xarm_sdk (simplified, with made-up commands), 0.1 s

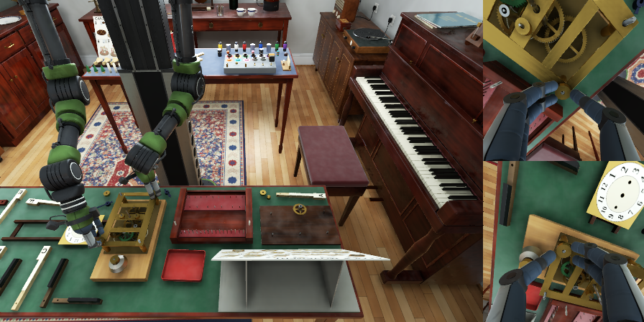R 581 -56 920, 0 0 -100, -91 -42 0, 23, tips 0 -20 146, 12 20 147, -12 20 146. L 391 70 910, 0 0 -100, -82 -57 0, 18, tips 0 18 146, 12 -17 147, -12 -16 147. Base. Camera 980 401 1655, -71 0 -71, 1 100 -1
right.set_servo_cartesian([581.4, -56.2, 920.4, -180.0, -0.2, -64.9])
right.set_gripper_position(158)
right.move_thumb(0.0, -20.4, 145.5)
right.move_index(11.5, 20.0, 146.5)
right.move_middle(-11.5, 20.2, 146.3)
left.set_servo_cartesian([390.5, 69.6, 910.1, -179.9, -0.3, -55.4])
left.set_gripper_position(121)
left.move_thumb(0.0, 18.5, 145.6)
left.move_index(11.5, -16.9, 146.9)
left.move_middle(-11.5, -16.3, 147.2)
base.move(0.0, 0.0, 0.0)

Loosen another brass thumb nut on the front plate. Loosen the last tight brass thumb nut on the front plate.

right.set_servo_cartesian([580.8, -56.1, 907.0, -179.9, -0.2, -64.9])
right.set_gripper_position(106)
right.move_thumb(0.0, -15.4, 145.5)
right.move_index(11.5, 15.0, 146.5)
right.move_middle(-11.5, 16.2, 146.3)
left.set_servo_cartesian([390.2, 69.8, 907.1, -180.0, -0.3, -56.1])
left.set_gripper_position(15)
left.move_thumb(0.0, 17.5, 145.6)
left.move_index(11.5, -15.9, 146.9)
left.move_middle(-11.5, -10.3, 147.2)
base.move(0.0, 0.1, 0.0)
